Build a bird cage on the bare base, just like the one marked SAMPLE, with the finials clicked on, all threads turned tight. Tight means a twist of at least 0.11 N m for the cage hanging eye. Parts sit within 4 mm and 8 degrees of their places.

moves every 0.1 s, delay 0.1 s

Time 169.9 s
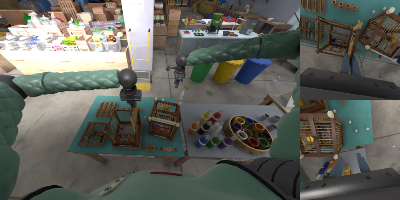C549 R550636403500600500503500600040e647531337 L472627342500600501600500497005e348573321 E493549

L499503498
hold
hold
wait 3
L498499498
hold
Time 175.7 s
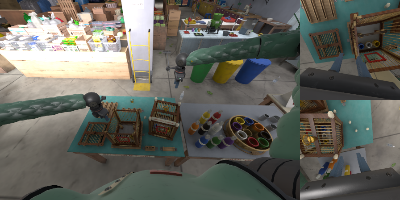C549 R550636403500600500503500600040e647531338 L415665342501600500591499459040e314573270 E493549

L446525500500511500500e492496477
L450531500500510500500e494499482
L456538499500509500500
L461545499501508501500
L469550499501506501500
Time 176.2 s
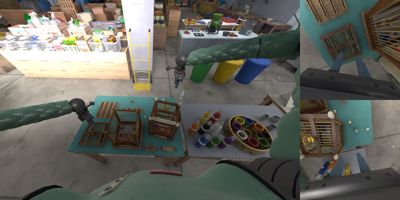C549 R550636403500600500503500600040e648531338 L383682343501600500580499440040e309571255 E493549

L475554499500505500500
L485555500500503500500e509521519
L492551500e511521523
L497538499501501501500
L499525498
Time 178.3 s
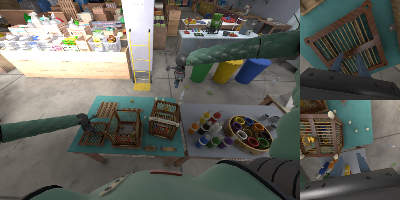C549 R550636403500600500503500600040e648531338 L370723342500600500574500433040e314585262 E493549

L501514499
L501505499
hold
hold
hold
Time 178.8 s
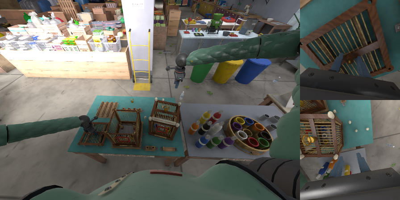C549 R550636403500600500503500600040e648531338 L371728342500600500574500433040e316589264 E493549

hold
L500499499500500500460
hold
L501498499
hold
hold
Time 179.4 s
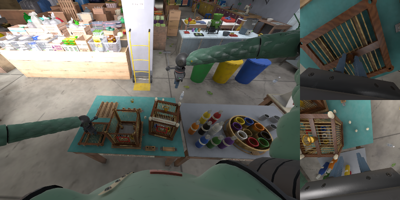C549 R550636403500600500503500600040e648531338 L370728342500600500574500433021e315589264 E493549

hold
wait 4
L501496500
L501487500e500494505
L501474499
L501458499
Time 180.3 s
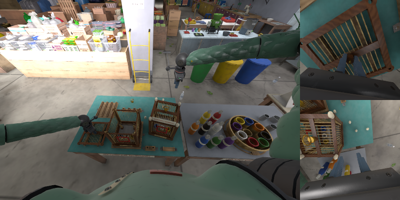C549 R550636403500600500503500600040e648531338 L371725342500600500574500433021e315587264 E493549

L503446499
L504441499
L506438499e493478490
L509440499499500500500e495480494
L512440500e496482495
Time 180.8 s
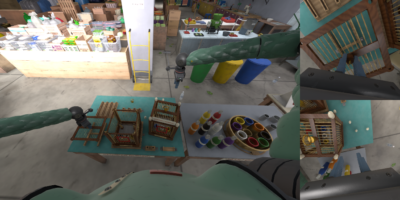C549 R550636403500600500503500600040e648531338 L372696342500600501574500433021e310575255 E493549

L515440500e497484497
L519441500e498485500
L525443499
L531446499
L539454499
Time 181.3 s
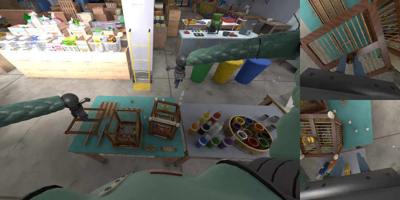C549 R550636403500600500503500600040e648531338 L380668342500600500574500433021e307566250 E493549

L546463500
L550476500e511503539
L556486500e515506547
L558496499e519508552
L560502498e524513555
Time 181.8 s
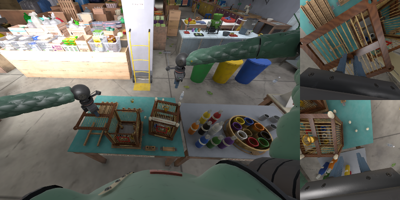C549 R550636403500600500503500600040e647531338 L405651343500600500574500433021e311565264 E493549

L560506498e527517555
L559507498e530517554
L557508498e532517552
L552510499e532517547
L537512498
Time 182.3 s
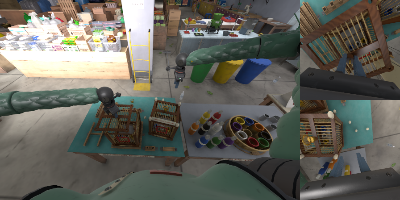C549 R550636403500600500503500600040e647531338 L439656343500600500574500433021e324573292 E493549

L521510498
L508506498
hold
hold
hold
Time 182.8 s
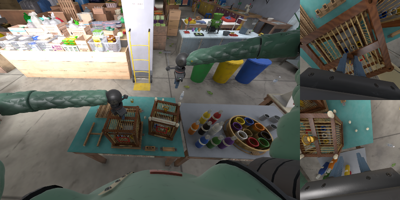C549 R550636403500600500503500600040e647531337 L447660342500600500574500433021e331578301 E493549

hold
hold
L499499499
hold
hold
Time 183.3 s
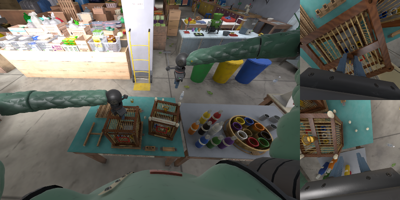C549 R550636403500600500503500600040e647531337 L447660342500600500574500433021e331578301 E493549

hold
L499500498
L499503498
L500504498
L500504499
L500504499
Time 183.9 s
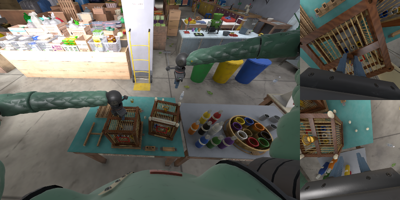C549 R550636403500600500503500600040e647531337 L447661342500600500574500433021e331579300 E493549

L500504499
L500504498
L499505498
L499505498
L500504499
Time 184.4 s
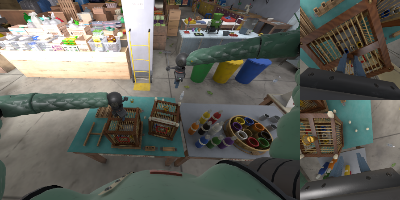C549 R550636403500600500503500600040e647531337 L447664342500600500574500433021e332580300 E493549

L500504499
L500504499
L499504499
L499503499
L500502499
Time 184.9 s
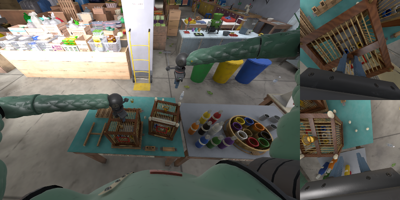C549 R550636403500600500503500600040e647531337 L447667342500600500574500433021e332582300 E493549

hold
hold
hold
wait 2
L500498499
hold
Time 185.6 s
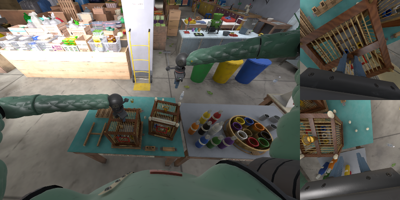C549 R550636403500600500503500600040e647531338 L447668342500600500574500433021e332582300 E493549

hold
L499499499
L499499498500500500519
R498506500
R497517503
R494532507
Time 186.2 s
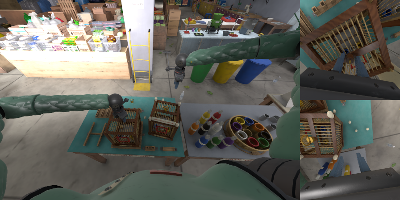C549 R549638403500600500503500600040e647531338 L447668342500600500574500433040e332582300 E493549

R491545510e474524525
R489554512e470526527 L499492500
R488557513 L499481499
R488558512 L494472499
R488558511e467538524 L486468499
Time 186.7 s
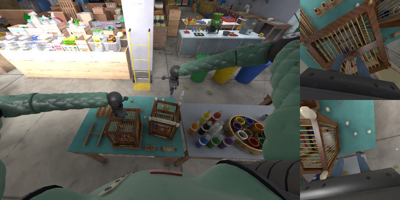C549 R545662409500600499503501600040e636542348 L447664342500600500574500433040e332581300 E493549

R488558512e464537523 L470469501
R489556512 L454472503
R489557512 L443477503e471478458
R488557512 L439479505
R489558512 L438482505
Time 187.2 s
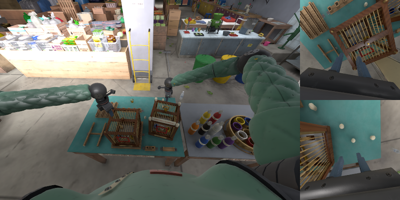C549 R539697417500600499503501600040e621561357 L425648344500600500574500433040e320569284 E493549

R492556511 L440483505
R494543508e469537506 L442484506e484487463
R497530504 L442485506e488486466
R499515502 L442486505
L439486505
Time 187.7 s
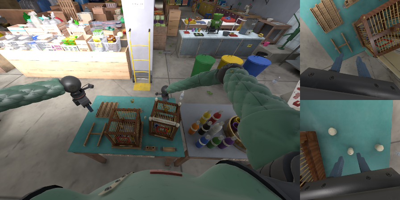C549 R535722421500600499503501600040e608580361 L392641347501600500574499433040e309561258 E493549

R501498500 L441487504
R501498500500500500500 L440488505
L441491506
L443492506
L455497504
